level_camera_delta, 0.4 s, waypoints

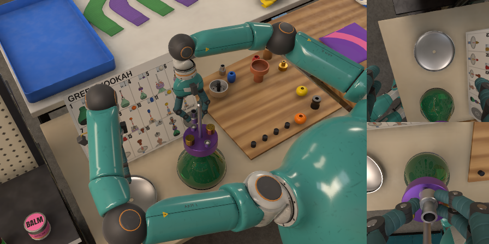R -23 993 866, 9 98 -18, 88 0 47, 18, tips 0 -18 146, 12 17 146, -12 17 147. L -228 958 690, -1 100 0, -31 0 95, 126, tips 0 75 145, 12 -74 147, -12 -74 147. Base. Camera 1231, -4 76 65, 100 5 0

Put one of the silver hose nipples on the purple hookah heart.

R496500492500498500485t500510496i500494498m500491497 L500500500 B500500500
